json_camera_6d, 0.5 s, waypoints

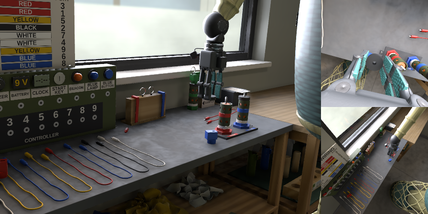R 172 -49 1260, -6 97 24, 72 -12 68, 42. Base. Camera 423, 5 -97 -24
{"arm": {"position": [0.172, -0.049, 1.260], "rotation": [-0.689, -0.209, 0.694, 0.723, -0.124, 0.680], "gripper": 0.042}, "base": [0.000, 0.000, 0.000]}

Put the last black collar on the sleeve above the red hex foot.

{"arm": {"position": [0.240, -0.070, 1.315], "rotation": [-0.688, -0.208, 0.695, 0.724, -0.135, 0.676], "gripper": 0.033}, "base": [0.000, 0.000, 0.000]}
